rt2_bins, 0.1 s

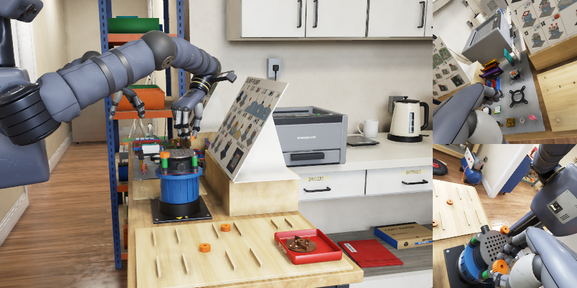R 525 -60 221, -4 -1 -100, -95 -32 4, 18, tips 15 27 124, 23 60 125, 6 60 126, -10 43 56, -22 42 51. L 471 307 239, 0 0 -100, -100 0 0, 96, tips 15 12 123, 21 -106 124, 4 -106 125, -13 -107 122, -28 -104 102. Base. Camera -62 -1149 446, 52 83 -20, 85 -53 -1

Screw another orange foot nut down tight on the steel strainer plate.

0 128 129 126 127 129 138 245 128 128 128 128 128 128 128 128 128 128 128 128 128 128 128 128 128 128 128 128 128 0 128 128 128 128 128 128 128 128 128 128 128 128 128 128 128 128 128 128
